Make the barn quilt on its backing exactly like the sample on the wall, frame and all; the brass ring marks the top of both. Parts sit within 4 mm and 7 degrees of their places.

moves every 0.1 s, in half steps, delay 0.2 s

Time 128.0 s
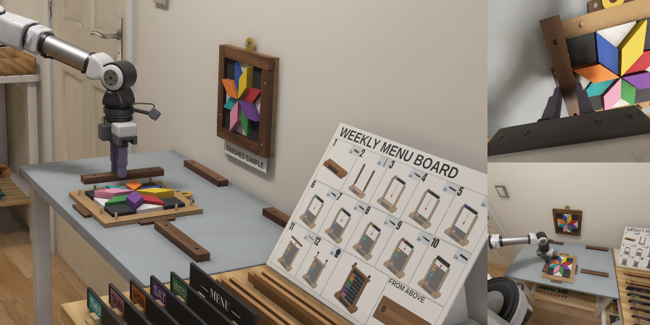C515 R431634706500600500552500414027e348550730

R500512500
R500510500
R500510500
R500510500
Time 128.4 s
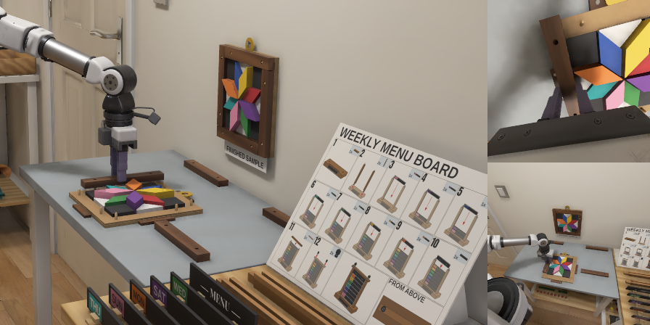C515 R431636706500600500552500414027e349552730

R500512500
R500510500
hold
R500504500
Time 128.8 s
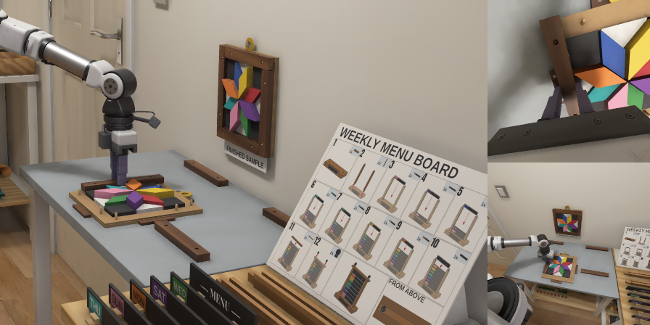C515 R431638706500600500552500414027e349553731

hold
R500500500
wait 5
R500500500500500500510
R500500500500500500506
hold
hold
hold
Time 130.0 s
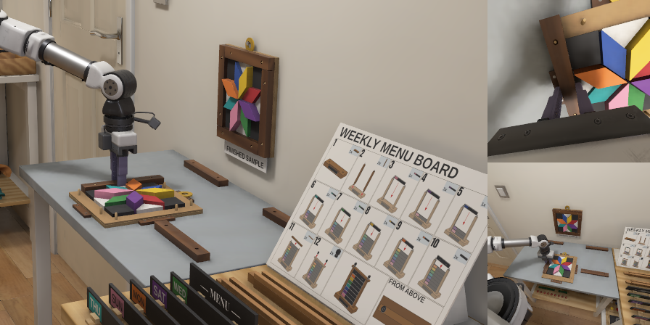C515 R431639706500600500552500414027e349553731

hold
R500496500
R500484500
R503470505500494500500
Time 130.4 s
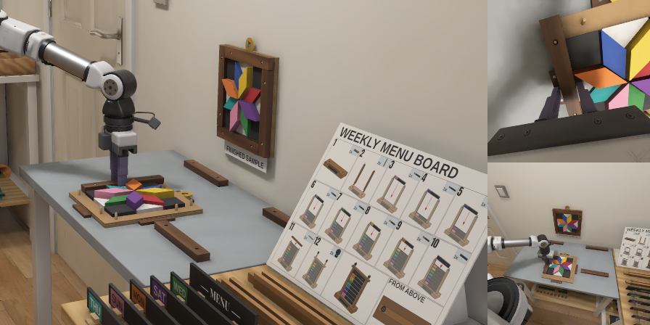C515 R431639706500600500552500414033e349553731

R522462526499468498500
R544462548501442497535
R557474561501424497500
R566488567501414497500
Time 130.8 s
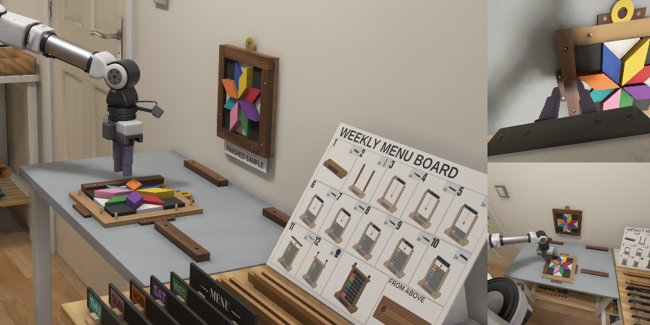C515 R434632710501600500565500424033e349550730

R570498569499410496500
R571500568501410494500
R572500565501410494500
R572500565500414493500
